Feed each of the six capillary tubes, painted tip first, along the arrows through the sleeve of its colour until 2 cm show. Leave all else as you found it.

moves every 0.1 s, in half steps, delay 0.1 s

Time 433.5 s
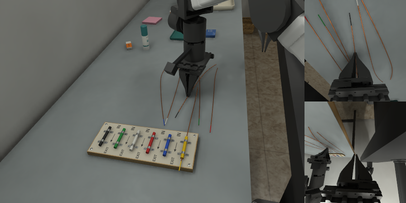C538 R570588412471567432592499460004 L515605393497600507411494546002

L494534492496500501500
L494534490
hold
L496528493
L495518495498500501500
L496496499500500502500
L497472503503500503500
L496442507507498506500
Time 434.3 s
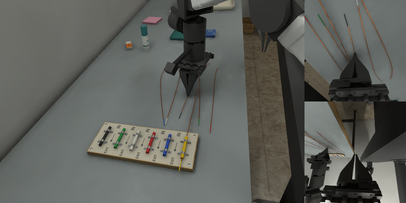C538 R570588412471567432592499460004 L515604393497600507411494546000

L490416514512498509500
L474408520517496514500
L453420525519494521500
L428446524520490528500
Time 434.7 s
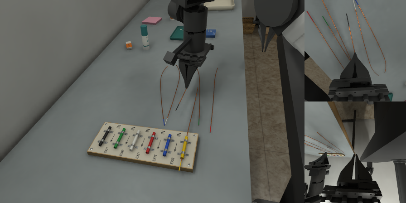C538 R570588412471567432592499460004 L513596394493599510411489545000

L399468518521486534500
L373478514519480540500
L361484505517478541500
L362490499515476541500
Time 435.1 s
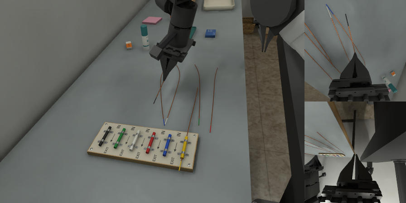C538 R570588412471567432592499460004 L495591397471594520412465534000

L370498493511478540500
L393508484506480532500
L417518478503484523500
L446526476501490513500
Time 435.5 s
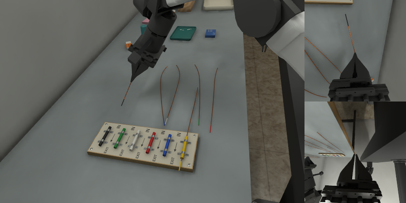C538 R570588412471567432592499460004 L473589395448583521419444518000

L469534474497494505500
L489544470492498498500
L497548470489500495500
L502544474491500494500
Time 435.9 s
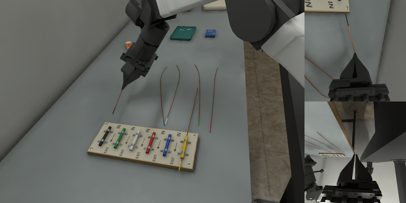C538 R570588412471567432592499460004 L468593391445581519420442516000

L503538478493500494500
L502530484
L498522489
hold
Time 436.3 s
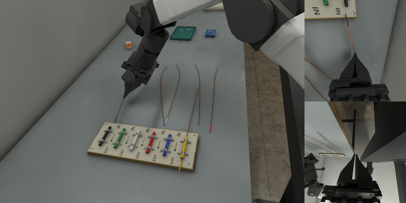C538 R570588412471567432592499460004 L469597388447583516419444518000

hold
hold
L495504497500502498500
L493496496502502499500
L491496496503502497500
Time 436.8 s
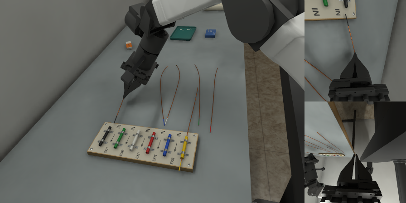C538 R570588412471567432592499460004 L468597388447583516419445518000

L489496495
L491494496
L492492498
hold
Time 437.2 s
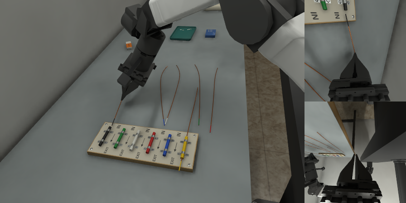C538 R570588412471567432592499460004 L467598387448584517418446518000

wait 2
L494492499502500500500
L493490494502498500500
L493492496
L495492497502498500500
L491492494504494501500
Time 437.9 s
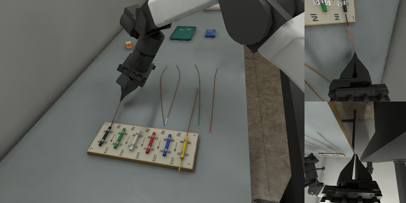C538 R570588412471567432592499460004 L466598386448584516418446517000

L488490489503490503500
L489490487
L490490491501494502500
hold
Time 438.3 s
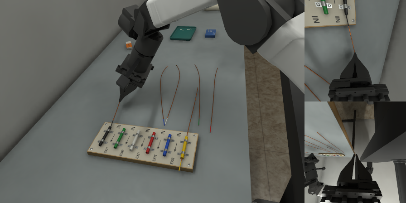C538 R570588412471567432592499460004 L465598385447584515417445514000

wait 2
L495490495501498502500
L494490490501502502500
L496490483499506504500
L498486475499512506500
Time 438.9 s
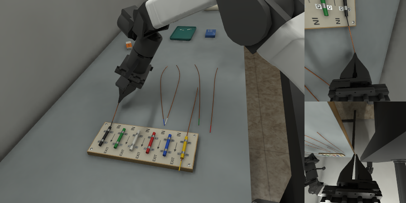C538 R570588412471567432592499460004 L465598384447584515418445514000

L499482469501516506500
L496478466501518506500
L492480465501514506500
L490482467502510507500
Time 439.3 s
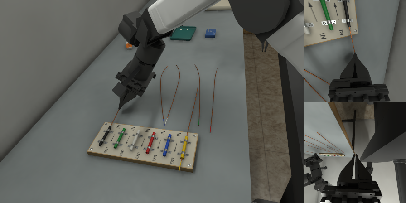C538 R570588412471567432592499460004 L465599378447583517420445523000

L488484466
L484484463
L482482463
L482482463
